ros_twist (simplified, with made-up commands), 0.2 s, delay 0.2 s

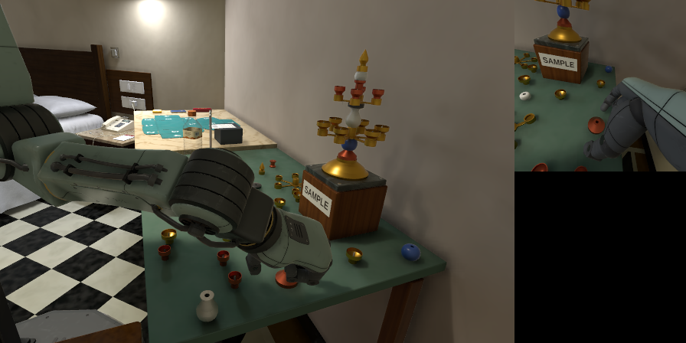R 585 -102 38, -5 43 -90, 100 9 -1, 48, tips 20 8 149, 20 98 145, 8 53 90, -14 48 80. Base. Camera 493 -496 366, 9 93 -37, 100 -8 5

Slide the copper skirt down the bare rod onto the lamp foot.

twist: {linear: {x: 0.002, y: 0.003, z: -0.001}, angular: {x: 0.00, y: 0.00, z: 0.00}}
gripper: {position: 0.030}
thumb: {thumb_x: 0.001, thumb_y: 0.014, thumb_z: -0.019}
index: {index_x: 0.002, index_y: 0.001, index_z: -0.001}
middle: {middle_x: 0.000, middle_y: 0.000, middle_z: 0.000}
ring: {ring_x: 0.000, ring_y: 0.000, ring_z: 0.000}
cmd_vel: {linear: {x: 0.000, y: 0.000}, angular: {z: 0.00}}
